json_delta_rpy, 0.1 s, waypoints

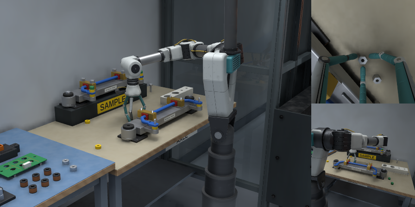R 522 -151 838, 0 0 -100, 26 -97 0, 36, tips 0 -25 199, 21 12 200, -21 12 199. Base. Camera -466 1726 1648, 40 -86 -32, -91 -42 0

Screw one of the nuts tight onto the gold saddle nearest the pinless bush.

{"arm": {"position": {"x": -0.1, "y": 0.5, "z": -2.5}, "rotation": {"roll": 0.2, "pitch": -0.1, "yaw": -0.2}, "grip": 0.17, "thumb": {"thumb_x": 0.0, "thumb_y": 4.0, "thumb_z": 0.0}, "index": {"index_x": -4.0, "index_y": -2.5, "index_z": 0.0}, "middle": {"middle_x": 3.0, "middle_y": -1.0, "middle_z": 0.0}}, "base": {"forward": -0.1, "left": 0.5, "turn_left": 0.0}}
